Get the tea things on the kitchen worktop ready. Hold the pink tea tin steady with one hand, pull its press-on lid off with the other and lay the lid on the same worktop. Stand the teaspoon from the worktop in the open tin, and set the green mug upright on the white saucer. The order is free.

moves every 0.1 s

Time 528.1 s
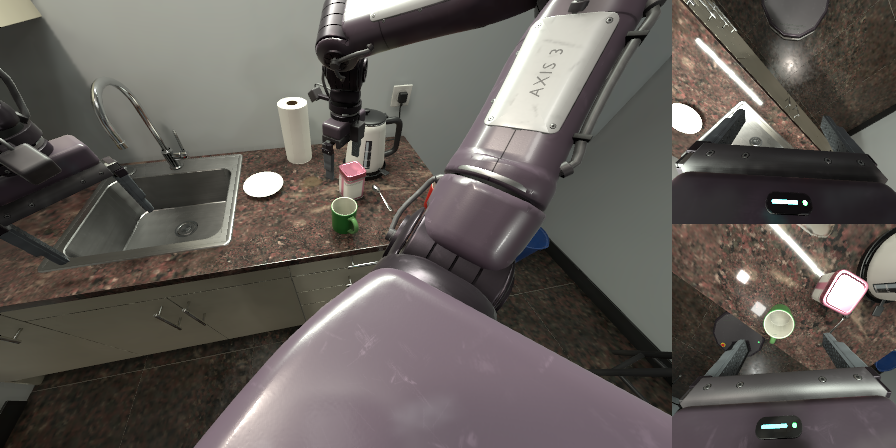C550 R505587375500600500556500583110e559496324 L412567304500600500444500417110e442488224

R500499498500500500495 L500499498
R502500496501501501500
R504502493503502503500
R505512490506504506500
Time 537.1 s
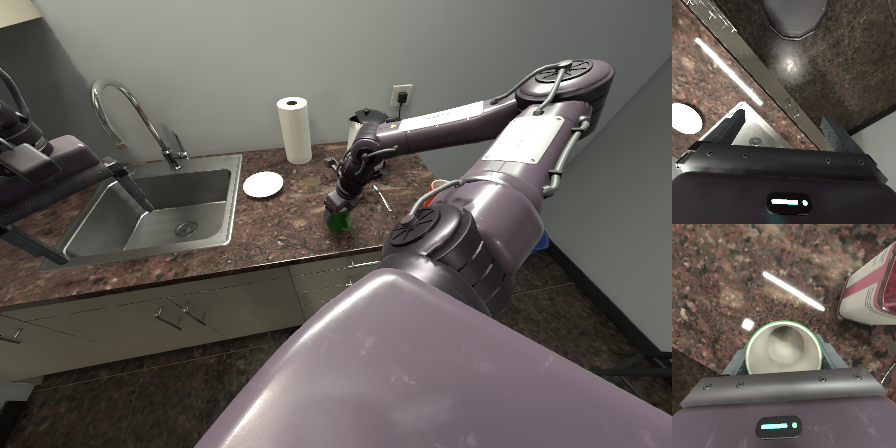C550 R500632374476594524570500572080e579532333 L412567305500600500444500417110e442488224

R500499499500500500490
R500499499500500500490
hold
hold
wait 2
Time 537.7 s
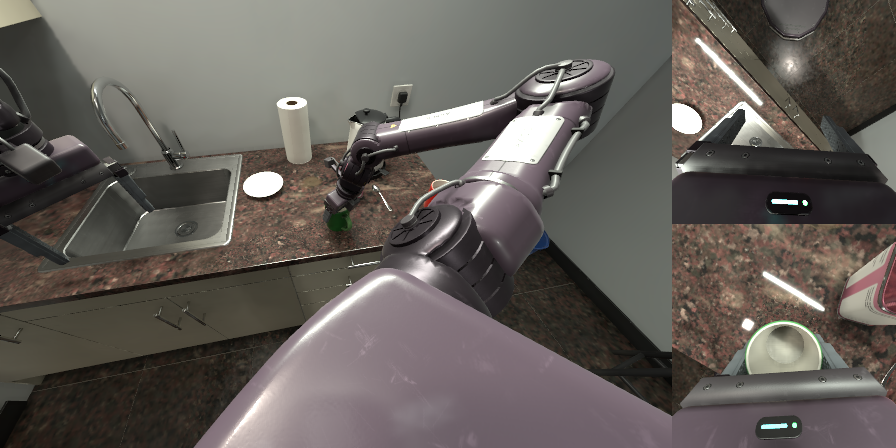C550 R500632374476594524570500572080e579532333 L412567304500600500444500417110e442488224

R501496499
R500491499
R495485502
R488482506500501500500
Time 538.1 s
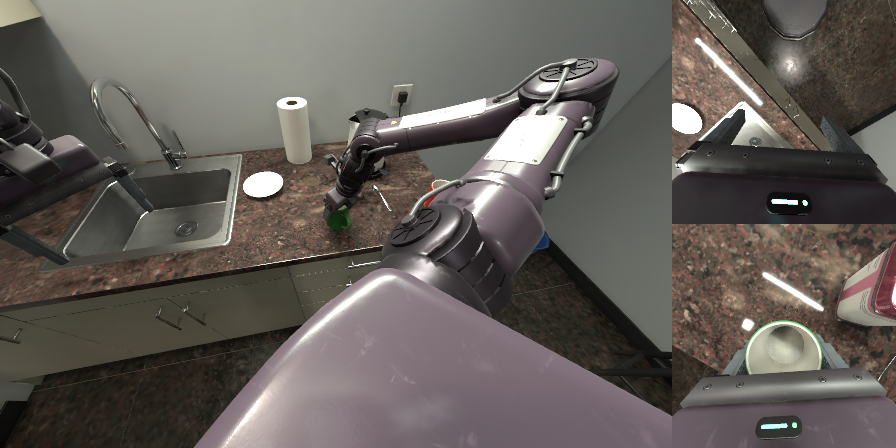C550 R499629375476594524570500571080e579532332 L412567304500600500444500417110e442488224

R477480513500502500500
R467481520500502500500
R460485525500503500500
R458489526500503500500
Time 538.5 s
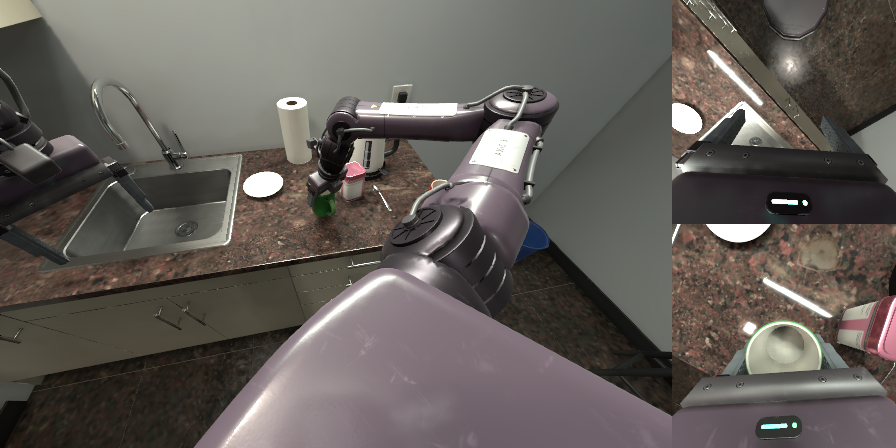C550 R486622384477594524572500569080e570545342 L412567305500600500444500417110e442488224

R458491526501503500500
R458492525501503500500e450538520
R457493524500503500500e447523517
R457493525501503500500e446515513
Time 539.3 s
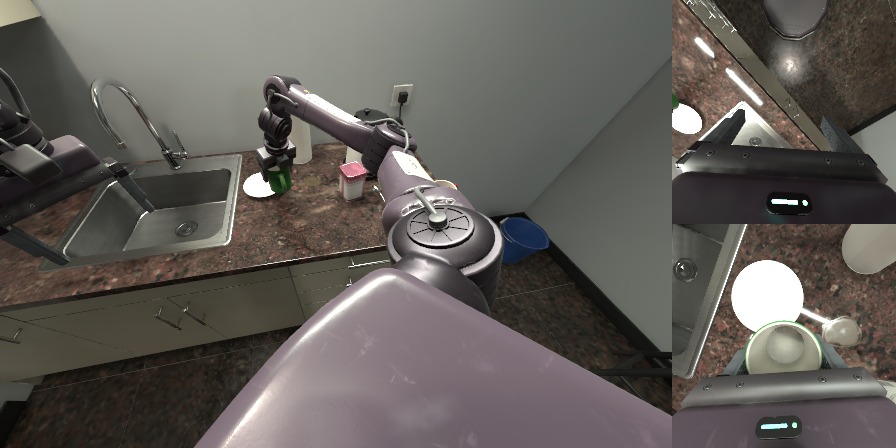C550 R448619408479594526578500562080e525563353 L413567304500600500444500417110e443488223

R463500524
R468499521502502501500
R474498517502503501500
R481498513
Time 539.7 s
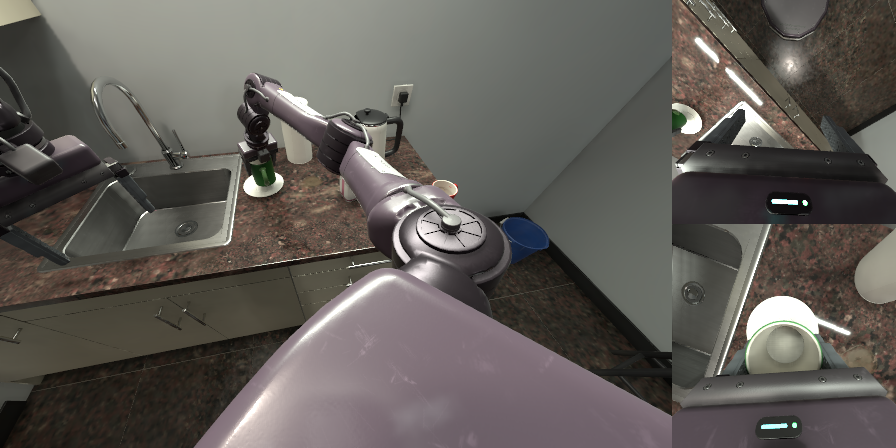C550 R433620417480594527581500559080e503558349 L413567304500600500444500417110e443488223

R490497508
hold
hold
hold
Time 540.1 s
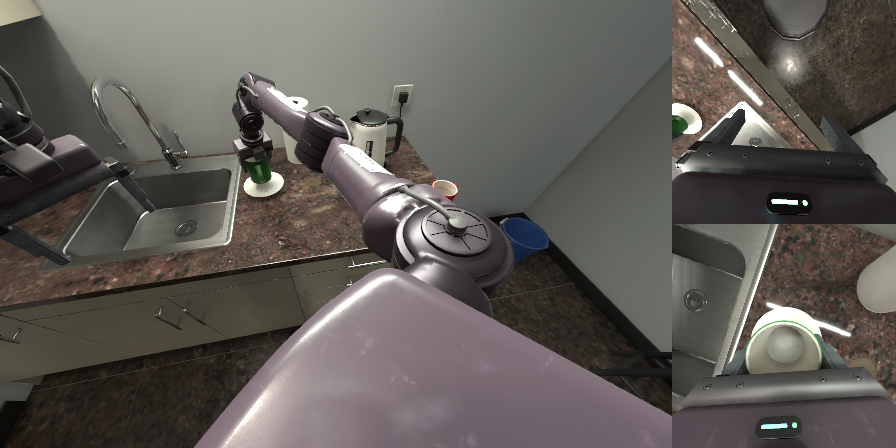C550 R430620420480594528581500559080e496554346 L413567304500600500444500417110e444488223

hold
hold
R501502496
R502507496
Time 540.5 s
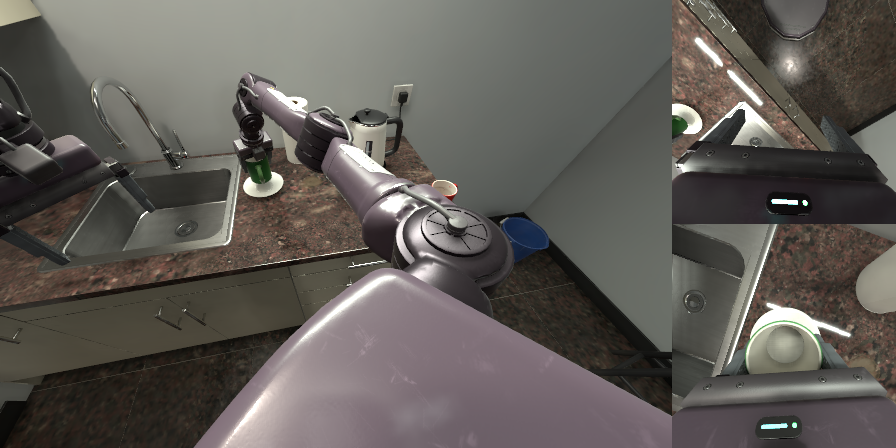C550 R430621420480594528581500559080e495555346 L413567304500600500444500417110e443488223

R503513497
R503516498
R502515497
R503511496
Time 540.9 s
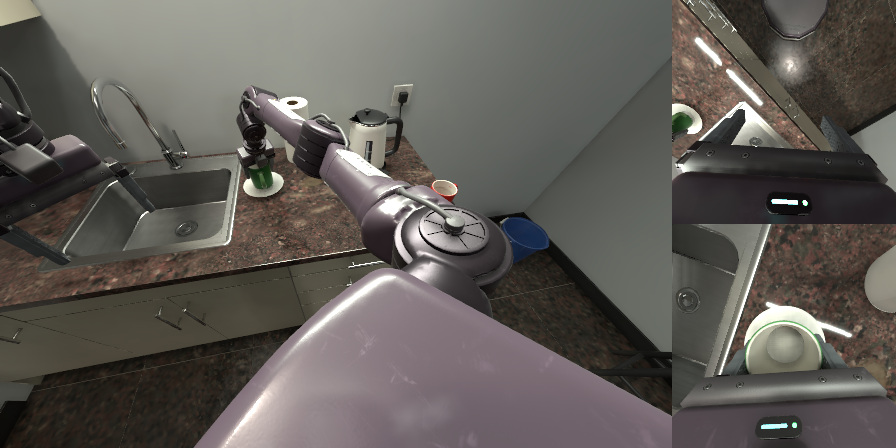C550 R430628421480594528581500559080e494557345 L413567304500600500444500417110e443488223

R502506495
R502501496
Re493499496
hold
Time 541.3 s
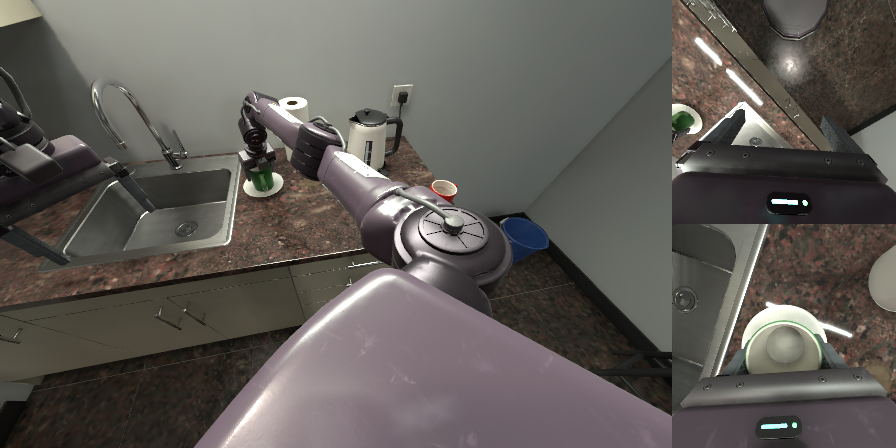C550 R430630421480594528581500559080e493558345 L413567304500600500444500417110e443488223

hold
hold
R502498496
hold
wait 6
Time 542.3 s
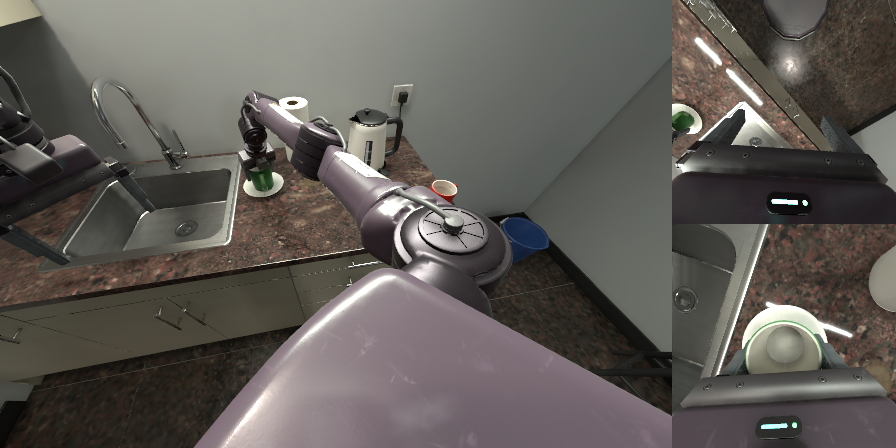C550 R430630421480594528581500559080e493558345 L413567304500600500444500417110e443488223

R502498496500500500520
hold
hold
hold
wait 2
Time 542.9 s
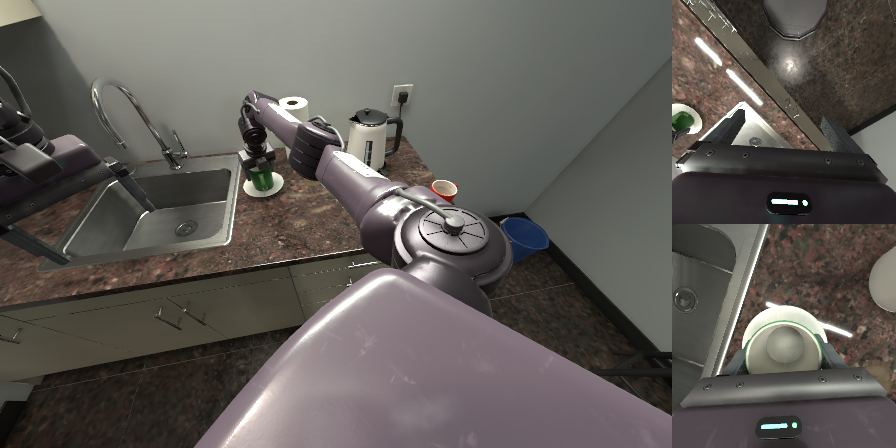C550 R429630421480594528581500559080e492558344 L413567304500600500444500417110e443488223

hold
hold
hold
hold
hold
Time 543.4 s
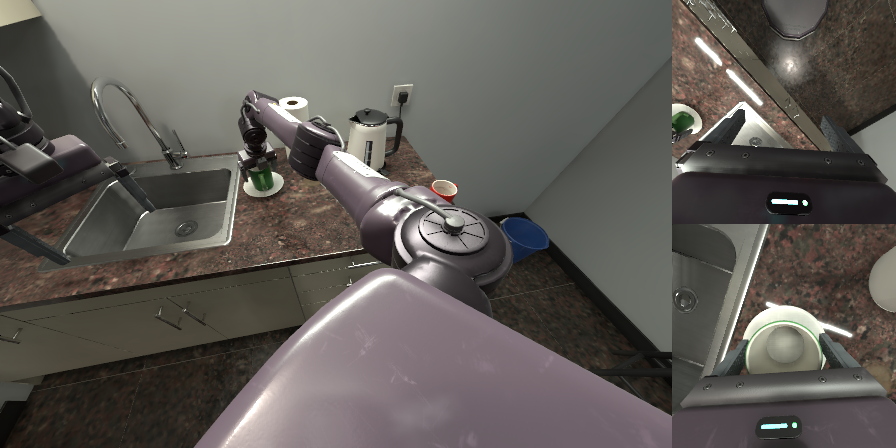C550 R429630421480594528581500559100e492558344 L413567304500600500444500417110e443488223

R503496495
R504492494
R506483493
R506473492
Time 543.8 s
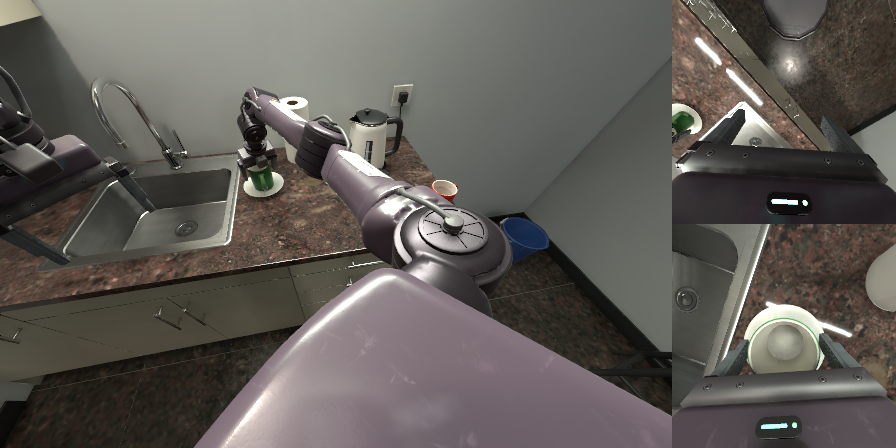C550 R430627420480594528581500559100e496558346 L413567304500600500444500417110e443488223

R507466490501499500500
R510464487502496499490
R515469484505490498500
R519477481508484497500
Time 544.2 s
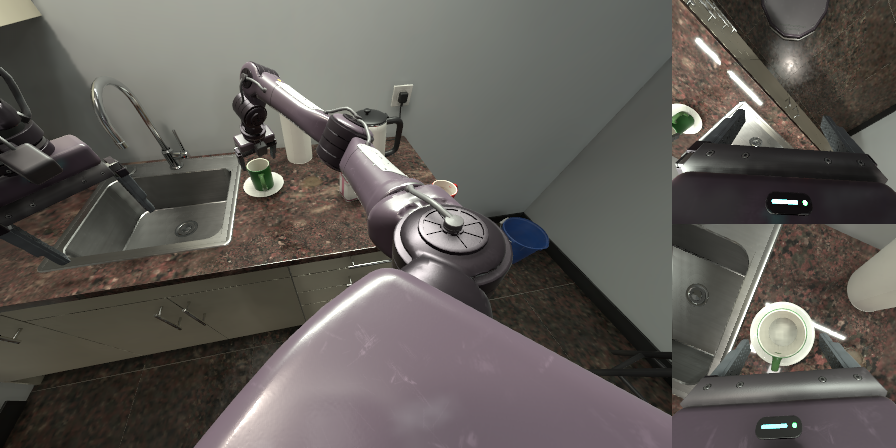C550 R434612416479593530576496565100e508557351 L413567304500600500444500417110e443488223

R524485479511480495500
R528490477513476493500e549503506
R530494474515473491500e553496503
R531496472516472490500
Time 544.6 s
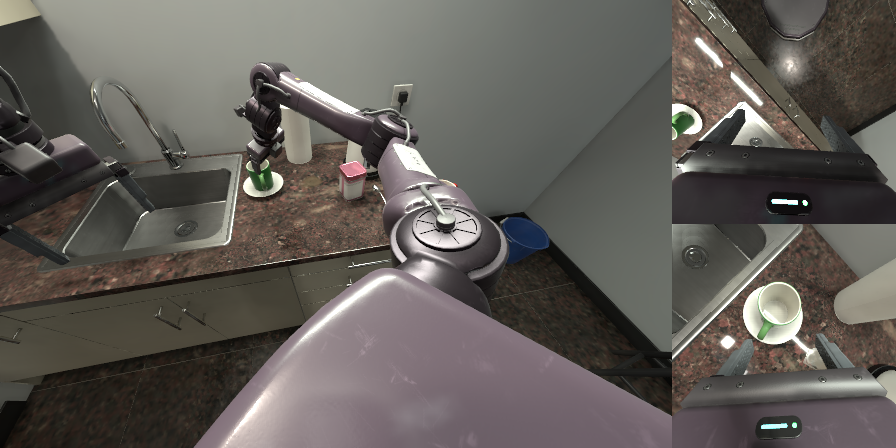C550 R446607407476588541549474584090e531558354 L413567304500600500444500417110e443488223

R531496471516472489500
R531496472517472489500
R532495473517473488500
R532495473518474486500
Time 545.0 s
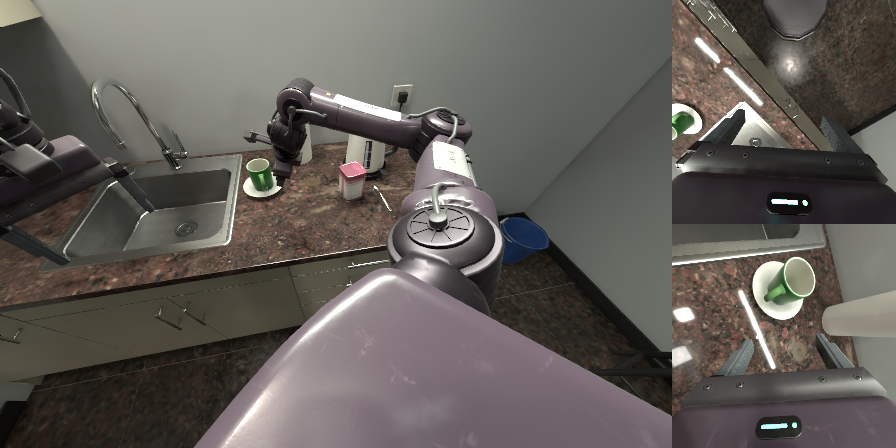C550 R460606395471580552505447585090e554555350 L413567304500600500444500417110e443488223

R532497475518475486500
R533501480519475485500
R534505487519476484500
R535510493519477484500
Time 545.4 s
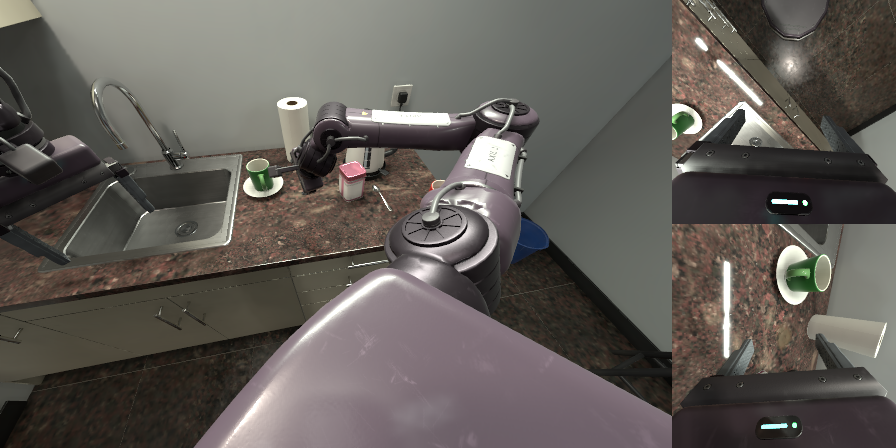C550 R474607387467571562463429560090e572546341 L413567304500600500444500417110e442488224

R536513498520478483500
R537515501520479482500
R536516503520479481500
R536516503521480481500
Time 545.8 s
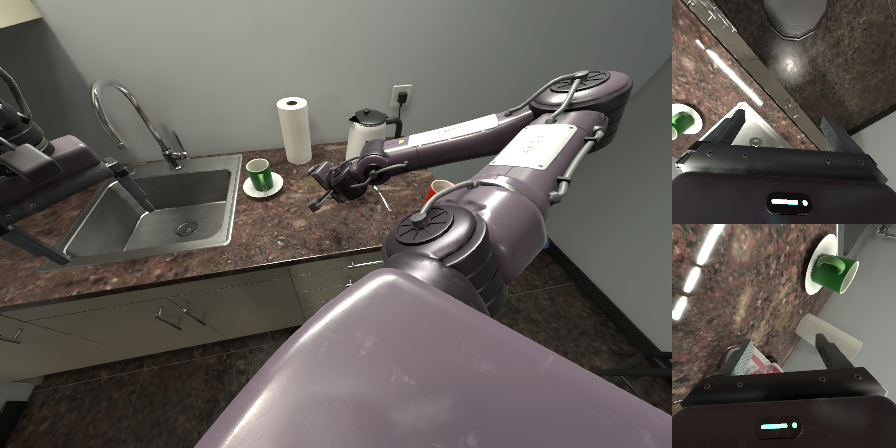C550 R490614388464561571429433521090e583532328 L412567305500600500444500417110e442488224

R536515503522481481500
R537515504522482480500
R537515504523484479500
R537515504523485479500
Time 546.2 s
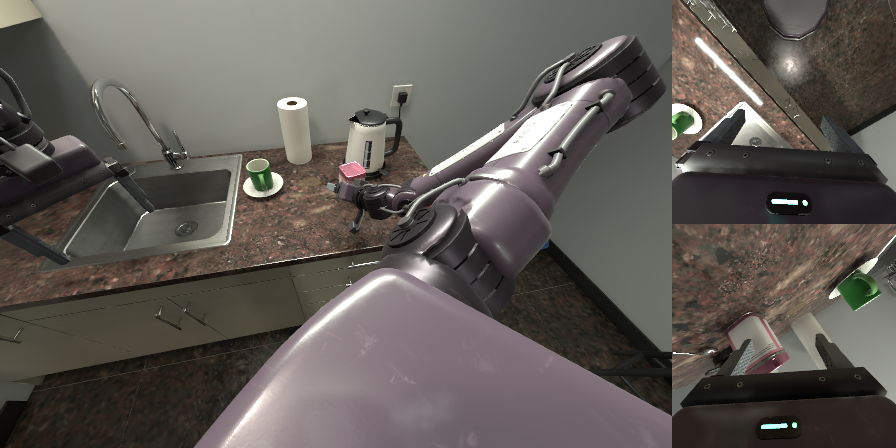C550 R505621390461550577413453486090e581526328 L412567305500600500444500417110e442488224

R535514503522486479500
R531511502520489481500
R524509501516492485500
R516506501511494490500
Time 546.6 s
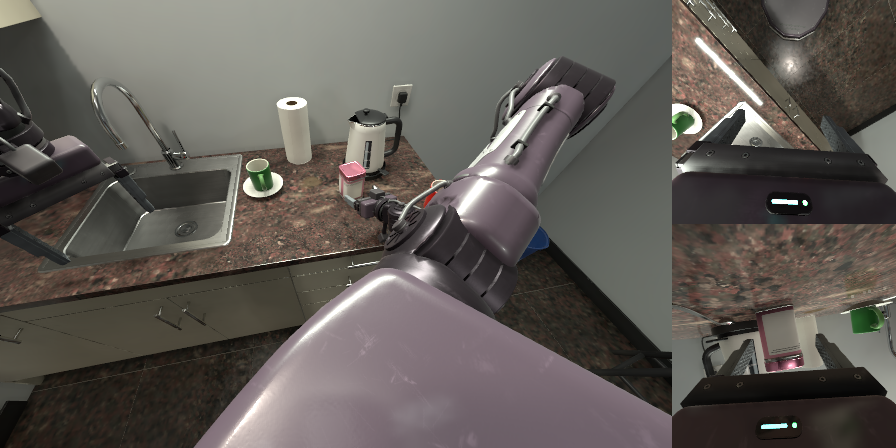C550 R521628391459537583409492458090e577532334 L412567305500600500444500417110e442488224

R509503500507497494500
hold
hold
R500498499500500500500
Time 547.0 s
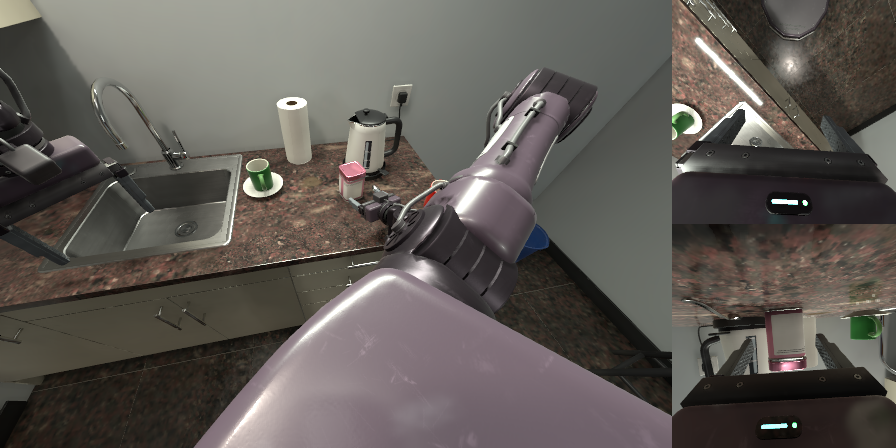C550 R523629392458534584410500456090e576535336 L412567304500600500444500417110e442488224

hold
hold
R498500503
R495502508
